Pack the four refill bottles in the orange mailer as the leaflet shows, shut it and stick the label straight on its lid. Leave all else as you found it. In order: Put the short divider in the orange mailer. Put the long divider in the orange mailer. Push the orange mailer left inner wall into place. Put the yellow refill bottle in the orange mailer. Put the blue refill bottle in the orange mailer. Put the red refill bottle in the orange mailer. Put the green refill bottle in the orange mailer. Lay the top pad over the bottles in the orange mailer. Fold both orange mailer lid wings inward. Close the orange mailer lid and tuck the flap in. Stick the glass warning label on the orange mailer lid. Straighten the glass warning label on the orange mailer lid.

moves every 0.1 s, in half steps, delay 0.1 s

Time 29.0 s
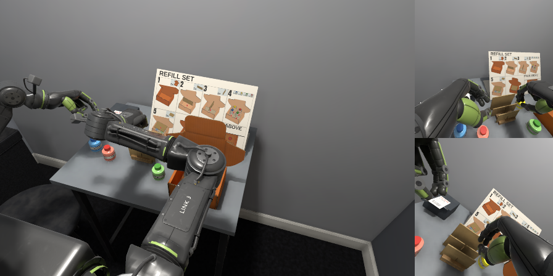C541 R443634416510595530529468590001t516540622i523556624m506556623r490540562l479540556e502605348 L405622425567574489474509404013t515467624i524439625m506439625r490460565l479461559e325637363

R490522515485500504500l500500503 L477524523507498525500
R490520515487498504500r500500502 L477522521507498525500
R490518513487500504500 L475524521507498525500
R490516511489500505500 L477524521507498523500
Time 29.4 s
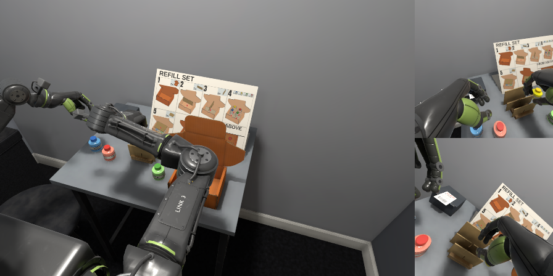C541 R441639419507598520529479593015t515532625i524562625m506561625r490540565l479539559e497607349 L399629430553585494474509404015t515468625i524438626m506438625r490460566l479461559e325634364

R492514511491500505500 L479522519505498521500
R494512511491500505500 L481518518506500519500
R495512509492500503500 L484518516506500519500
R495510505494500501500 L488512513504498515500
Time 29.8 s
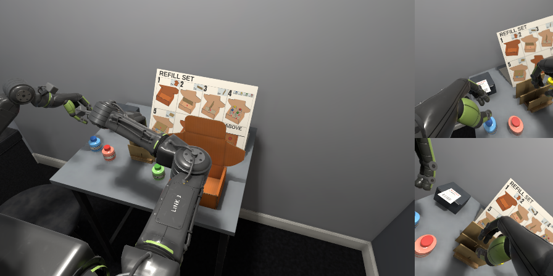C541 R439643422504599512530488595015t515532625i524562625m506562625r490540566l479539559e493609350 L394634435538592498473509404015t515468625i524438626m506438625r490460566l479461559e325632365

L496504503
hold
hold
R502498498
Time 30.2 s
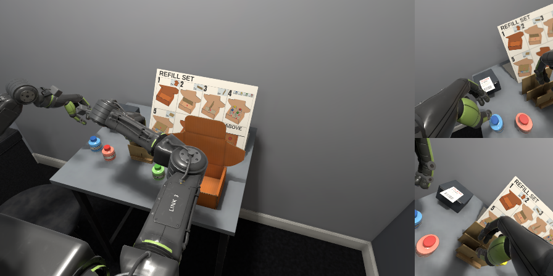C541 R438645423503600509530491595015t515532625i524562625m506562625r490540566l479539559e491609350 L392637437532595500473509404015t515468625i524438626m506438625r490460566l479461559e325632365

hold
hold
L503496496
L505494495
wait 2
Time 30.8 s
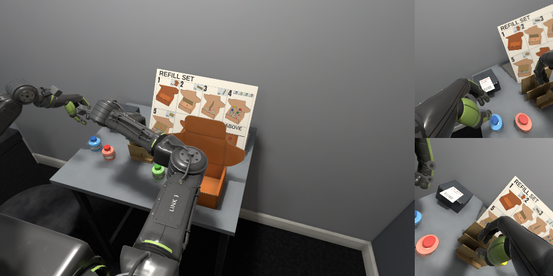C541 R438645423503600509530490595015t515532625i524562625m506562625r490540566l479539559e491609350 L392636437533595500473509404015t515468625i524438626m506438625r490460566l479461559e325632365

L500498498
R502500498
R504516497
R509536493e508512497
R507542495e504520497
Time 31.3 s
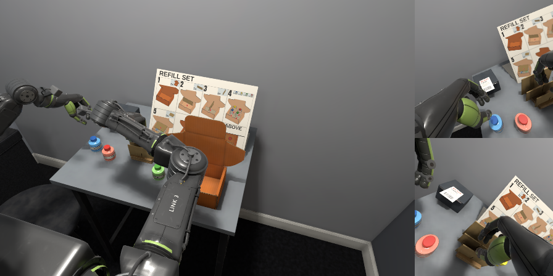C541 R438646423503600509530490595015t515532625i524562625m506562625r490540566l479539559e492610350 L392636437533595500473509404015t515468625i524438626m506438625r490460566l479461559e325632365

R504538497e500520498
R501536496
R500532498
R500518498
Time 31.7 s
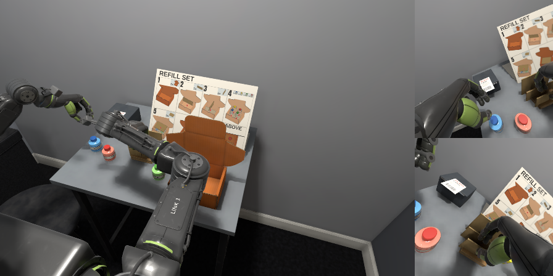C541 R439655423503600509530491595015t515532625i524562625m506562625r490540566l479539559e493614350 L392636437533595500473509404015t515468625i524438626m506438625r490460566l479461559e325631365

hold
hold
Rt500507499i500496500m500496500
hold
